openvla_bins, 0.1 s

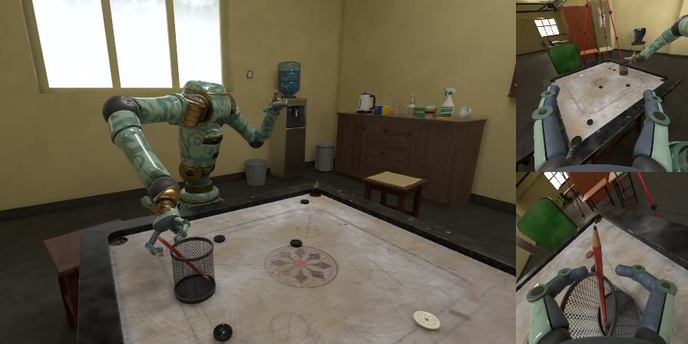R -161 137 514, 30 54 -79, -86 51 2, 25, tips 0 -18 84, 0 17 85. L 76 -252 1128, -5 34 -94, -98 17 11, 83, tips 0 50 96, 0 -49 97. Camera 1043, -1 -96 -27

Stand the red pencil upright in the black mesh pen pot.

125 119 136 128 128 128 109 128 128 128 128 128 128 128 128 128 128 128 128 255 128 128 128 128 128 128
